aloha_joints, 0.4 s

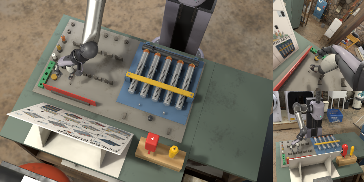R joints 125 32 17 76 90 55 -45, 611 -382 119, 34 0 -94, -1 -100 0, 30, tips 13 18 104, 20 61 105, 5 61 105, -9 34 56. Torso joints 819. Base. Camera 1070 61 1344, -37 -11 -92, -33 94 3
[2.176, 0.558, 0.298, 1.324, 1.564, 0.963, -0.789, 0.37, 0.013, 0.018, 0.104, 0.020, 0.061, 0.105, 0.005, 0.061, 0.105, -0.009, 0.034, 0.056, 0.819, 0.000, 0.000, 0.000]

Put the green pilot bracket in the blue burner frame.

[1.936, 0.651, 0.357, 0.906, 1.768, 1.074, -1.379, 0.37, 0.013, 0.018, 0.104, 0.020, 0.062, 0.105, 0.005, 0.061, 0.105, -0.009, 0.034, 0.055, 0.819, 0.000, 0.000, 0.000]
